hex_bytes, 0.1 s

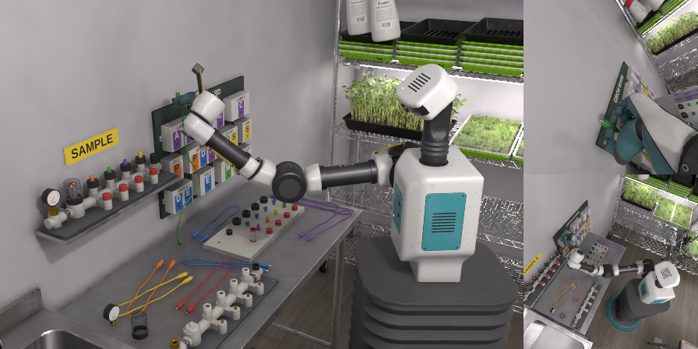R -254 471 1631, -84 22 50, 52 5 85, 0, tips 18 35 106, 19 56 108, 6 45 62, -10 43 56, -22 42 51. Base. Camera 975, 0 40 92, 100 0 0

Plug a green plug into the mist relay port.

7088E987C7DB7BA843FFF800800800800800800800800800800800800800800800800800800
